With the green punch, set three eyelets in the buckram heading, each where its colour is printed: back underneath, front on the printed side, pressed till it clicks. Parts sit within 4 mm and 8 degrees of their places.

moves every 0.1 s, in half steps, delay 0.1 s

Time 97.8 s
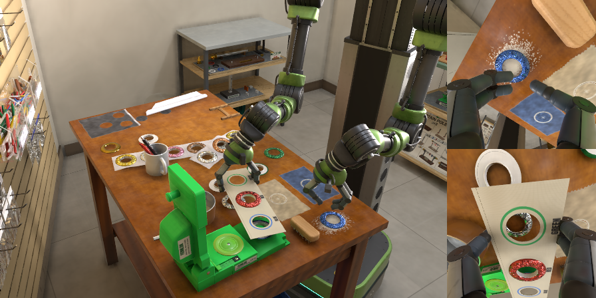C531 R512693511499600496596502529079t500451645i512547645m488547645e560658596 L577693487507600497407507536024t500521629i512480630m488480630e645663543

R500526502
R500520500
R500514502
R500512502498500500500
R500512502
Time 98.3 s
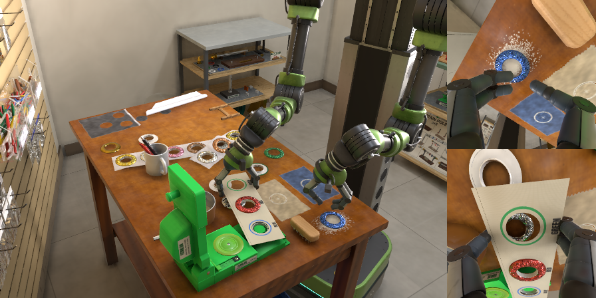C531 R511697511499600498596502529079t500451645i512547645m488547645e560658596 L577693487507600497407507536024t500521629i512480630m488480630e645663543

R500512502
hold
hold
hold
R504498499
Rt500523498i500482500m500483500
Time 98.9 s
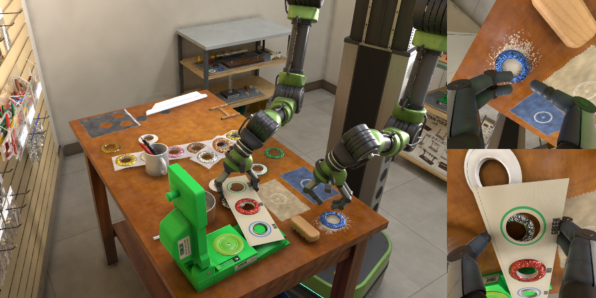C531 R511699511499600497596502529079t500451645i512547645m488547645e561658597 L577693487507600497407507536024t500521629i512480630m488480630e645663543

R504498499t500508500i500494501m500494501
Rt500499500i500500501m500500501
Rt500499500i500502500m500502500
Rt500498500i500502500m500502500
Rt500498500i500503500m500503500
Rt500490500i500511500m500511500
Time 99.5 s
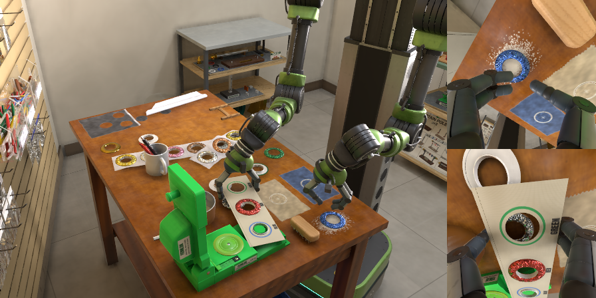C531 R512699510499600497596502529086t500447645i512550646m488551646e561658597 L577693487507600497407507536024t500521629i512480630m488480630e645663543

Rt500482500i500519500m500519500
Rt500486500i500514500m500514500
Rt500494500i500506500m500506500
Rt500501500
Rt500502501
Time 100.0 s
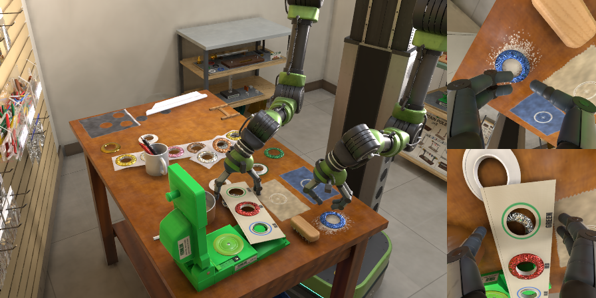C531 R512699510499600497596502529119t500431645i512567646m488567646e561658597 L577693487507600497407507536024t500521629i512480630m488480630e645663543

Rm500499500
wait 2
L502520502500496500500
L502538500500494500500
L500550500500492500500
L500546500
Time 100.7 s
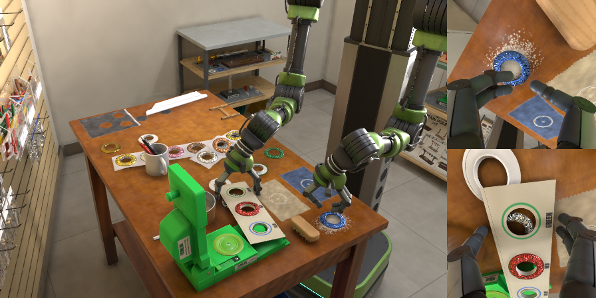C531 R512699510499600497596502529116t500433646i512567646m488566646e561658597 L577697487507600498406507534024t500521629i512480630m488480630e646663544

L500538502
L500530502
L500516502
hold
Lm500500501
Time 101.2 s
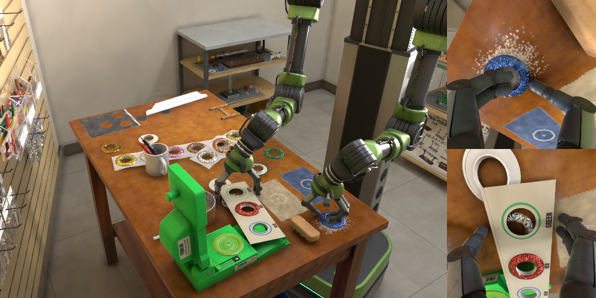C531 R512699510499600497596502529116t500433646i512567646m488566646e561658597 L576704487507600498406507532024t500521629i512480630m488480630e647663545

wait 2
Lt500500501
L500502500
Lt500496501i500505501m500505500
hold
L502500500t500496500i500505500m500506499
Lt500495500i500506499m500506499
L502500500i500506500m500505500
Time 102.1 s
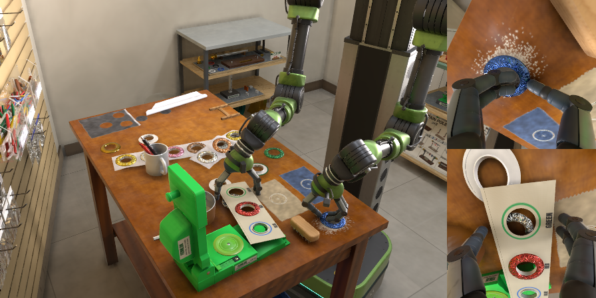C531 R512699510499600497596502529116t500433646i512567646m488566646e561658597 L576704487507600498406507532014t500516629i512485631m488485631e647663545

Lt500496501i500501500m500500501
Lt500499499i500501499m500501499
Lt500497498i500502498m500503498
Li500503498
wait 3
Lt500499499i500501499m500502499
Lt500501500i500501500m500501500
Lt500502500i500498500m500498500
Lt500503500i500497500m500497500
Lt500504500i500495500m500495500
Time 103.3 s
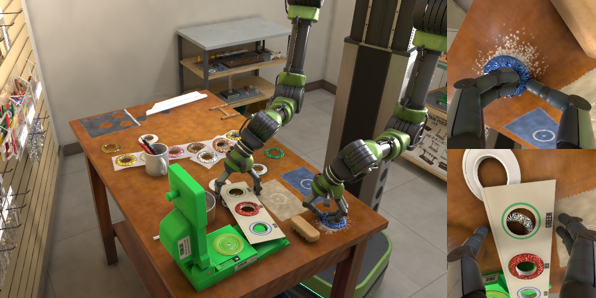C531 R512699510499600497596502529116t500433646i512567646m488566646e561658597 L576704487507600498406507532014t500516629i512486631m488485631e647663545

hold
L500500502t500504501
hold
L502498502500506500500t500503501
L503494506500520500500
L505494507500532500500
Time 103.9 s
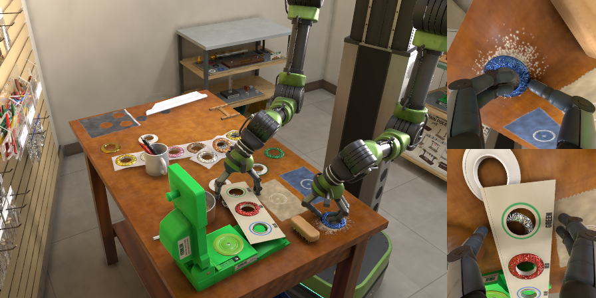C531 R512699510499600497596502529116t500433646i512567646m488566646e561658597 L577704487507600498406507533022t500520629i512481631m488481631e647663545

L505496507498538500500t500500501
L505500505500532500500t500499500
L503504504500520500500
L502506502
hold
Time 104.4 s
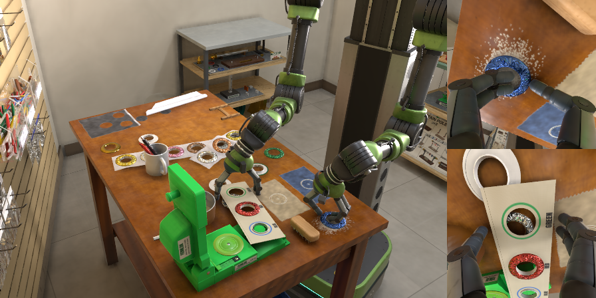C531 R512699510499600497596502529116t500433646i512567646m488566646e561658597 L577704488506600496416507554022t500521629i512481631m488481631e646663544

hold
Lt500500501
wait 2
Lt500496501i500505500m500505500
hold
L502502502t500496501i500505500m500505500
Lt500496501i500505500m500505500
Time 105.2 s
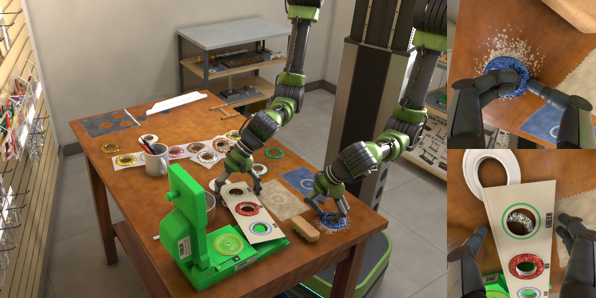C531 R512699510499600497596502529116t500433646i512567646m488566646e561658597 L577704488505600496416507555014t500516629i512485631m488485631e646663544

Lt500496501i500505500m500505500
Lt500495500i500505500m500505500
Lt500499499i500506499m500501499
Li500506499
Lt500497498i500502498m500502498
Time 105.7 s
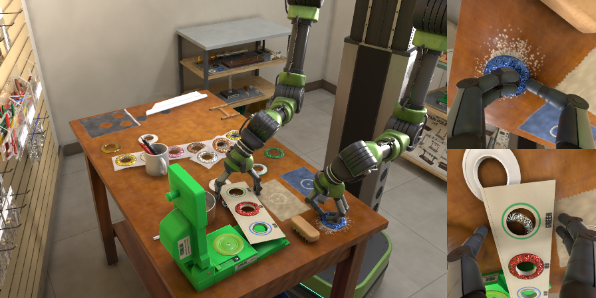C531 R512699510499600497596502529116t500433646i512567646m488566646e561658597 L577704488506600496416507554010t500515630i512488632m488487631e646663543

L500502502t500495498i500503498m500504498
hold
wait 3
R500482502
R500462502t500496500i500503501m500504501
R502438500498502498500t500488497i500512498m500513498
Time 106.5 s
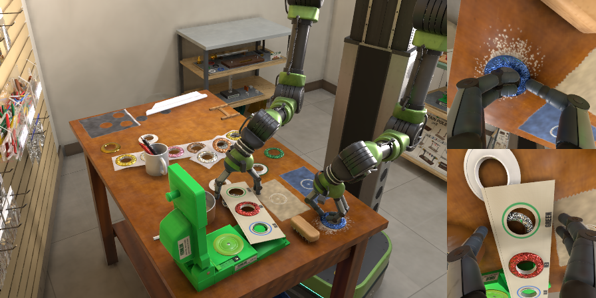C531 R512698510499600497596502529117t500432646i512567646m488566646e561658597 L577704488506600496416507555010t500515630i512488631m488487631e646663543

R505426493491504497500t500484495i500515495m500516495
R515418469472518488500t500488495
R527420443450532480500
R533420424435544472500
R533422416428548469500
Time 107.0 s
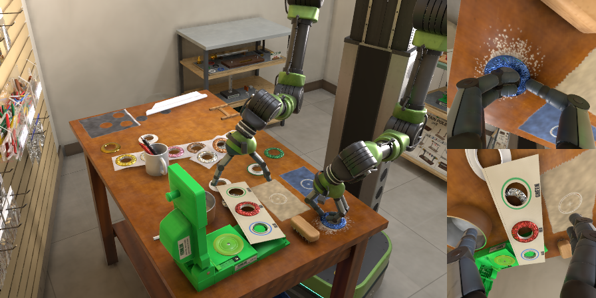C531 R515681503505597476599499516126t500416641i512582642m488583642e560657595 L577704488506600496416507555010t500515630i512488631m488487631e646663543

R529420412428550465500
R523418413431548462500
R513414413433548460500 L500496502
R503412417437548457500 L500488502
R495410420438548453500 L500478502
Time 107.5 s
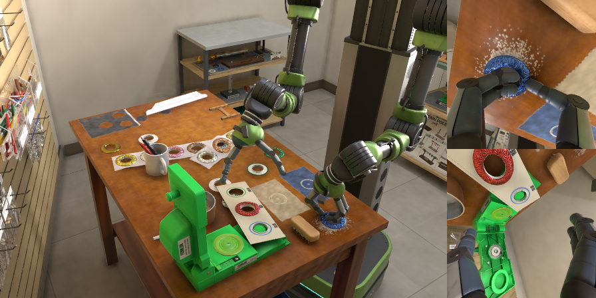C531 R521662482510568427595471486126t500416640i512583641m488583642e560657593 L577704488506600496416507555010t500515630i512488631m488488631e646663543

R488406423439546449500 L500468502
R479404428441546447500 L494456501
R471400434442548442500 L483444497500498500500
R464404441444548438500 L455436487500494500500
R459406446445550436500 L427434475500488500500
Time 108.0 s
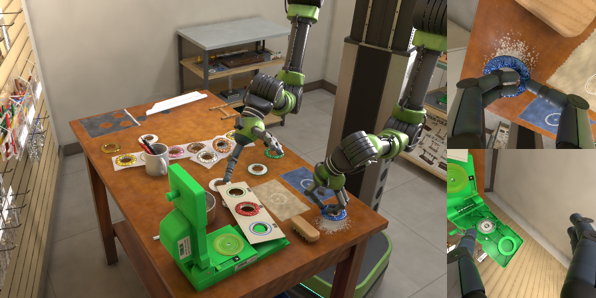C531 R516640464497526404565427478126t500416640i512583641m488583642e557653587 L575695487506600496416507554010t500515630i512488631m488488631e644663542

R452414453447548433500 L404444467500486500500
R449420459449548431500 L389456463500486500500
R444430466450548429500 L383474462500486500500
R443438473454548428500 L378488460500486500500
R444450478458546426500 L378498460498486500500
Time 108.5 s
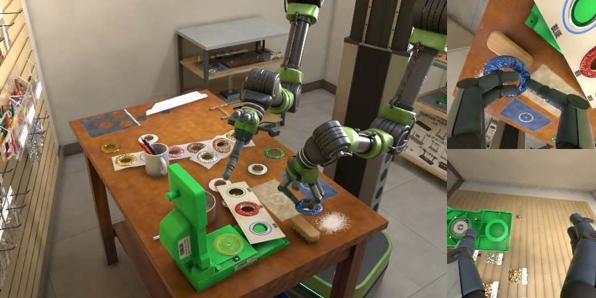C531 R504622453466498406512401498126t500416640i512583641m488583642e553648577 L553685479507600497411507545010t500515630i512488631m488488631e628657528

R447460482460544423500 L378500460498486502500
R449472484461544421500 L385504462498486502500
R451480485463544421500 L395508466498486502500
R455490487467544420500 L419510472498490502500
R462496488469544418500 L442508481498492502500
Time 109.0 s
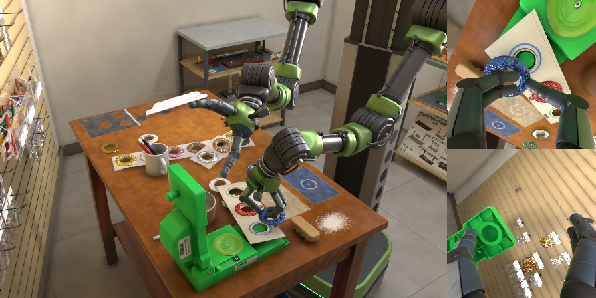C531 R492615449434503425459415533126t500416640i512583641m488583642e550640568 L527687470508600498407508535010t500515630i512488631m488488631e608644517

R470504487473544417500 L470504491
R477508483474542415500
R482512478480544414500
R488516474487544415500
R491518467493544414500
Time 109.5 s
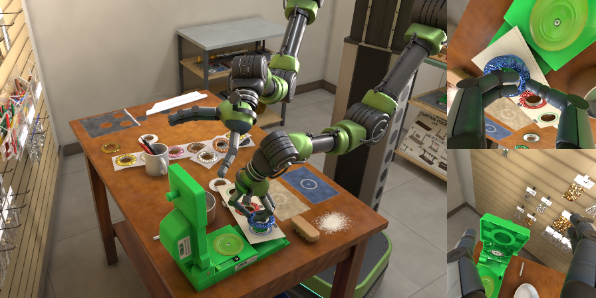C531 R485617445425539446434462565126t500416640i512583641m488583642e545629559 L521687468507600498406507532010t500515630i512488631m488488631e603639515

R495520466495542416500
R495514470497534430500 L500498502
R499510480498526446500 L500498502
R500504490499514470500
R502500498500506486500
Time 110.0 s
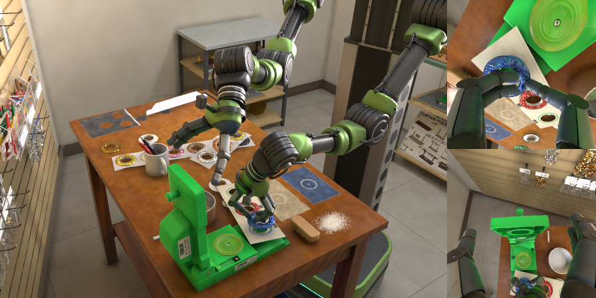C531 R484622438444575464444498583126t500416640i512583641m488583642e538610549 L521688468507600498406507532010t500515630i512488631m488488631e603640515

hold
R503498504
hold
L500500502
L500506502494500503500
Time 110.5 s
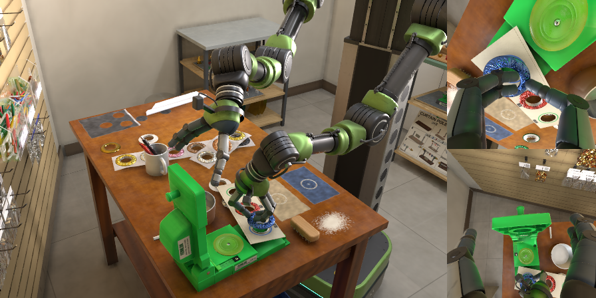C531 R484623438447577465445500583126t500416640i512583641m488583642e538607548 L521688468507600498406507532010t500515630i512488631m488488631e603640515

L500514500488502504500
L502522500486502504500
L502524500488502504500m500503499
L502524502492500503500
L500520502t500496498i500503498m500502499
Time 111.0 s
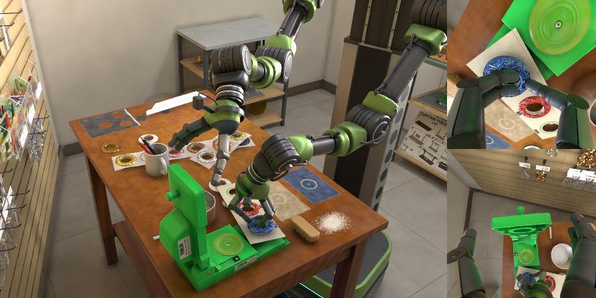C531 R484622438446577465445500583126t500416640i512583641m488583642e538608548 L521692467504599490406507533010t500515630i512488631m488488631e605642517

L500512502t500499500i500501500m500501500
Lt500501500i500499500m500499500
Lt500503500i500498500m500498500
Lt500504500i500496500m500496500
Lt500505500i500495500m500495500
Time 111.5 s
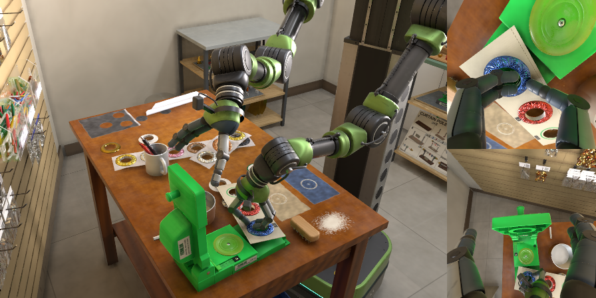C531 R484623438446577465445500583126t500416640i512583641m488583642e538608548 L521694467504599489406507533012t500516630i512487631m488487631e606643518

Lt500503500i500495500
Lm500497499
Lt500500499i500498499
Li500500499
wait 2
L500500502t500496500i500504500m500504500
Lt500498499i500501499m500501499
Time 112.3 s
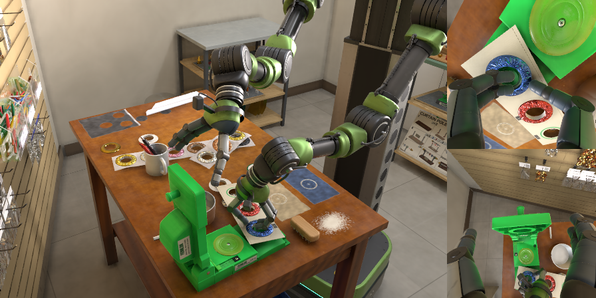C531 R484623438446577465445500583126t500416640i512583641m488583642e538608548 L521694467504599489406507533020t500519629i512482631m488482630e606643518

L500502502t500497500i500503500m500503500
L498500502i500501500m500501500
Lt500498499i500502500m500502500
Lt500499500i500501500m500501500
Lt500498499i500502499m500502499
Lt500500501i500501500m500501500
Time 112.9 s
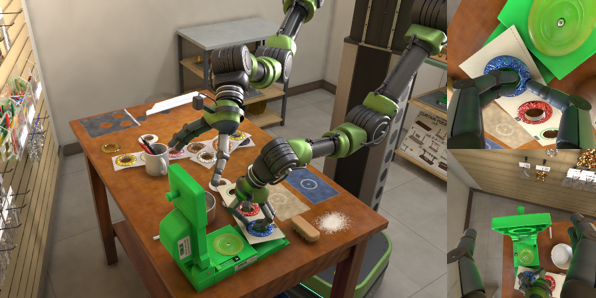C531 R484623438446577465445500583126t500416640i512583641m488583642e538608548 L520695467504599489406507533013t500516628i512485630m488485630e606643518

Li500500501m500500501
hold
hold
Lt500504500i500496500m500497500
hold
Lt500503500
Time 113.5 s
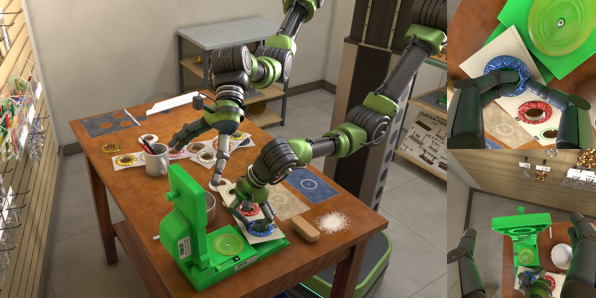C531 R484623438446577465445500583126t500416640i512583641m488583642e538608548 L520695467504599489406507533014t500516629i512485631m488485631e606643518

hold
Lm500499500
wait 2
L503480504
L505462505t500504500i500496500m500496500
L523452519t500512500i500488500m500487500
L548456535502500500500t500513500i500487500m500487500
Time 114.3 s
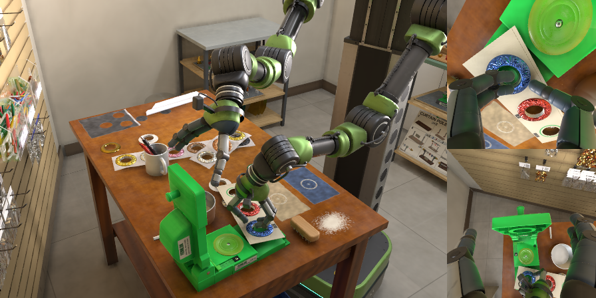C531 R484623438447577465445500583126t500416640i512583641m488583642e538608548 L521692467504599489406507532022t500520629i512481631m488481631e606643518

L578468557504500499500
L596478568504500501500
L607488576504498501500
L609494578504498501500
L610498580506498499500
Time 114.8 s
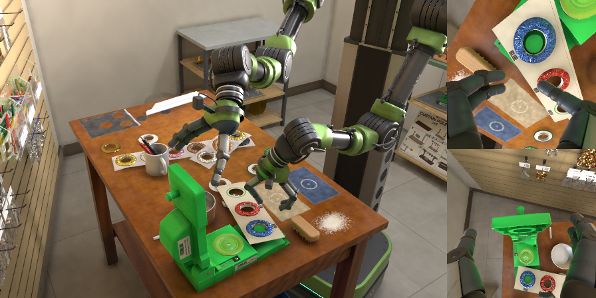C531 R484623438447577465445500583126t500416640i512583641m488583642e538608548 L537685479502600491406505532047t500533630i512469631m488469631e619653527

L610500580506500499500
L610500580506500499500
L610500580
L610500580504500499500
L610500580506500499500
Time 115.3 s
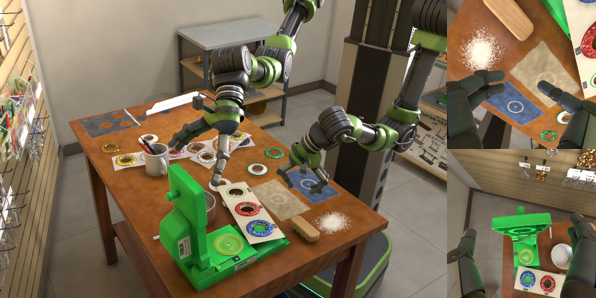C531 R484623438447577465445500583126t500416640i512583641m488583642e538607548 L561685497501600494405503532047t500533630i512468631m488468631e641662542

L609500578506498501500
L609500578
L608500578504498499500
L603500577504500499500
L587500565504500499500
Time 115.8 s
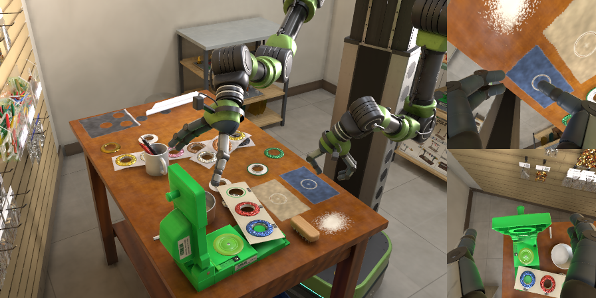C531 R484623438446577465445500583126t500416640i512583641m488583642e538607548 L585685515500600497405501531047t500533630i512468631m488468631e664663560

L567500550504500499500
L539500528
L516500514
hold
hold
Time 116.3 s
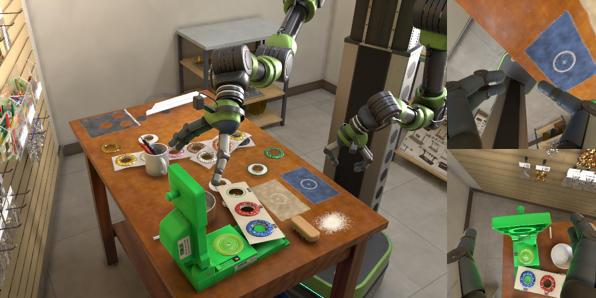C531 R484622438446577465445500583126t500416640i512583641m488583642e537607548 L599685524500600500405500531047t500533630i512468631m488468631e677658572

hold
R496508499
R489518494498498500500
R480528489
R476534488
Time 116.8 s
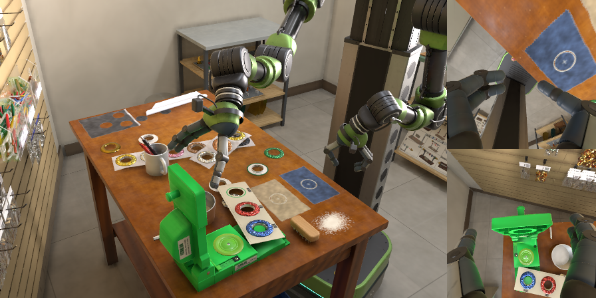C531 R483624437447577464445500583126t500416640i512583641m488583642e537606547 L599685525500600500405500531047t500533630i512468631m488468631e677658572

R476534488
R480528489
R489516494
hold
hold
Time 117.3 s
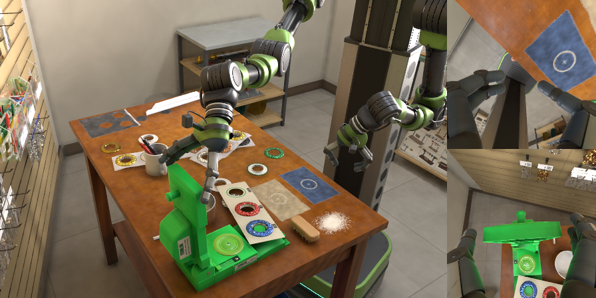C531 R479631434447577464444500583126t500416640i512583641m488583642e535602546 L598685524500600500405500531047t500533630i512468631m488468631e677658572

Rt500504502i500497502m500494503
Rt500512505i500489505m500487505
Ri500489505m500487505
Ri500490503m500490502
Rt500505502i500492502m500493501
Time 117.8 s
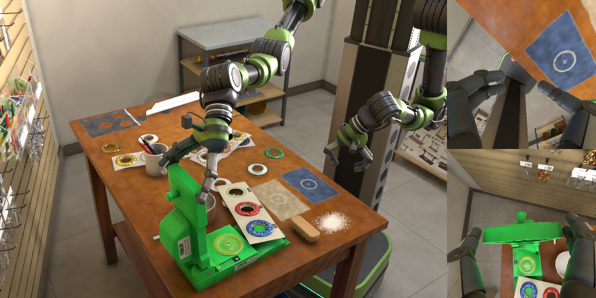C531 R479631434447576464444500583126t500425644i512575645m488573646e535601546 L598685525500600500405500531047t500533630i512468631m488468631e677658572

Rt500502501i500494500m500499500
Ri500494500
Rt500506502i500498501m500495502
Rt500510503i500497502m500491502
Rt500511503i500496502m500491502
Ri500494502
hold
Rt500508503
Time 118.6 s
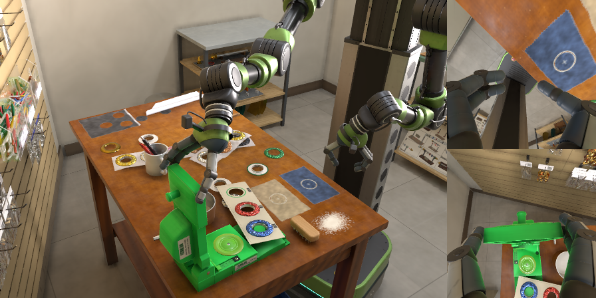C531 R479631434447576463444501583123t500428645i512568647m488569646e535601546 L598685525500600500405500531047t500533630i512468631m488468631e677658572

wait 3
R519500515
R539500528500500502500
R568504546
R589510561500500502500
R600522569498500502500
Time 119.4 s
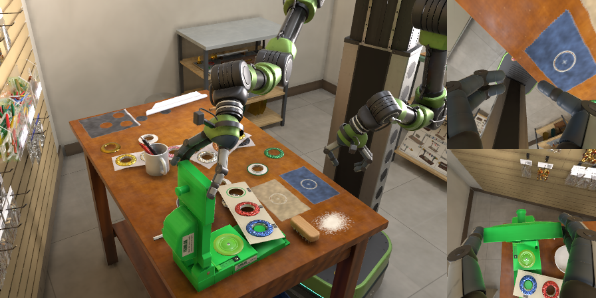C531 R486631439446576463444500583123t500428645i512568647m488569646e538611549 L598685525500600500405500531047t500533630i512468631m488468631e677658572

R605532573498502502500
R600544569498502502500
R598554568500502502500
R591566565500502502500
R587576561498502502500
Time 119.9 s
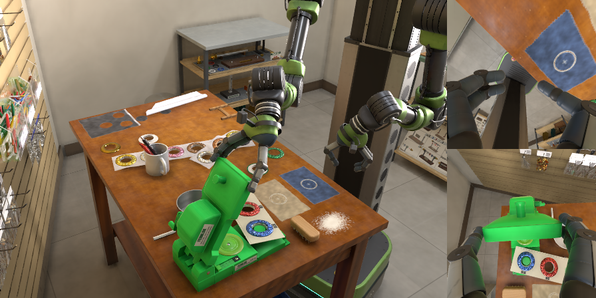C531 R509640454445574462443500582123t500428645i512568647m488569646e551635562 L599685525500600500405500531047t500533630i512468631m488468631e677659572

R580584556
R573592553498502502500
R564600547
R557606542498502500500
R548612535496502501500
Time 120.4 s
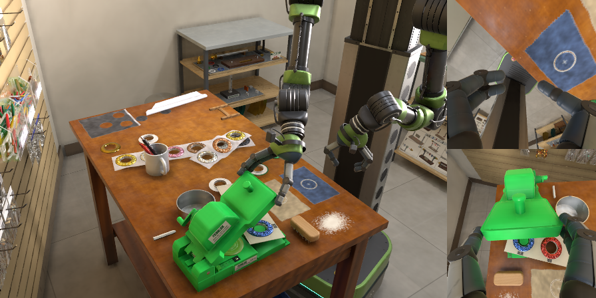C531 R526660465443572461443499582123t500428645i512569647m488568646e562650579 L599685525500600500405500531047t500533630i512468631m488468631e677659572

R539614530
R530614524496502503500
R521606517
R514584512
R507558507t500506502i500495502m500495502
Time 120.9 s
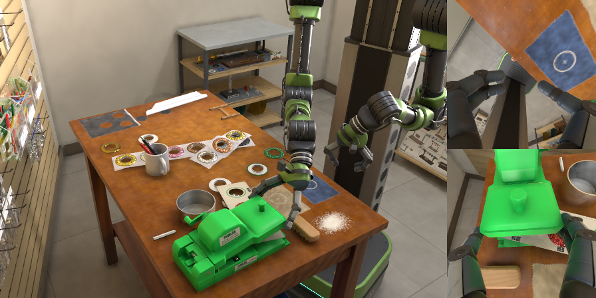C531 R533685471441571460443499582123t500428645i512569647m488568646e567657591 L599685524500600500405500531047t500533630i512468631m488468631e677659572

R503530506498502498500t500502501i500498501m500498501
Rt500499500i500501500m500501500
Rt500498500i500502500m500502500
Rt500497500i500503500m500503500
Rt500497499i500504500m500505500
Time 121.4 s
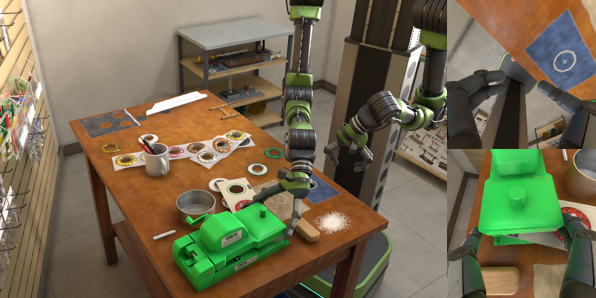C531 R534690471441570460444499583126t500425645i512571647m488570646e568657593 L599685525500600500405500531047t500533630i512468631m488468631e677659572

Rt500495498i500505499m500508498
Rm500508497
Rt500499500m500507498
Rm500505498
Rt500502501i500501499
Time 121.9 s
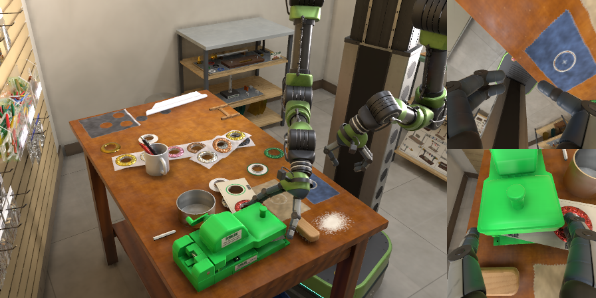C531 R534691471441571460444500583126t500420643i512576646m488580644e568657593 L598685525500600500405500531047t500533630i512468631m488468631e677659572

hold
Rm500499500
hold
Rm500498501
Rm500497501
hold
R500490500503500493500m500497501
R498480500506500487500m500497502
R498464500513500478500
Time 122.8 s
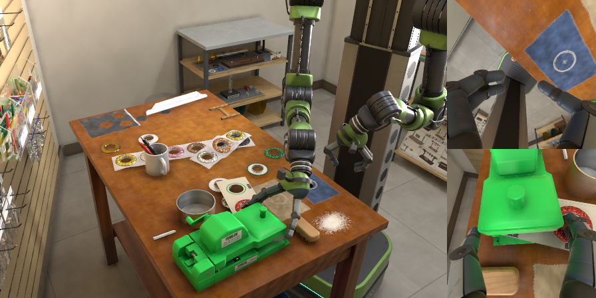C531 R534690471442571461444500583126t500422644i512577645m488579644e568657593 L598685525500600500405500531047t500533630i512468631m488468631e677659572

R498456500518500471500t500505501i500497502m500496502
R498458498523500466500t500513501i500489501m500489501
R494470499525500466500t500511501i500489502m500486501
R493480497525500466500t500513500i500488500m500488500
R491486497523500464500t500512500i500488500m500502500
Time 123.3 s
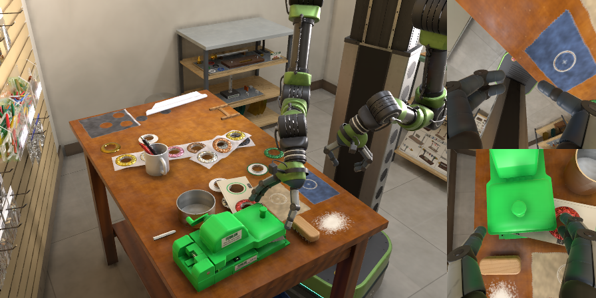C531 R534683471459587472444500583117t500433646i512568647m488567647e563653584 L598685525500600500405500531047t500533630i512468631m488468631e677659572

R491492495523500464500t500512500i500489500
R491494497525500464500t500502500i500499500m500496500
R491494497525500464500t500510501i500494501m500482501
R491494497523500466500t500502500i500496500m500494500
R493496497518500471500i500496500m500497500
